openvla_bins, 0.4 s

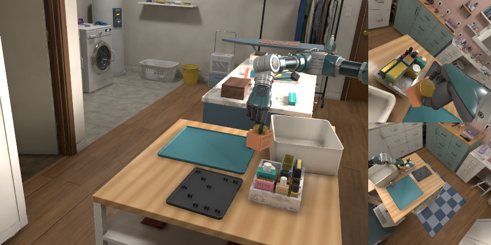R 263 16 1191, -5 93 35, -29 33 -90, 29, tips 15 16 124, 16 76 125, 7 45 63, -10 42 56, -22 41 51. Base. Camera 618, 4 -93 -37

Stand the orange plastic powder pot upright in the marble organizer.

152 141 100 131 60 101 39 128 128 128 128 128 128 128 128 128 128 128 128 128 128 128 128 128 128
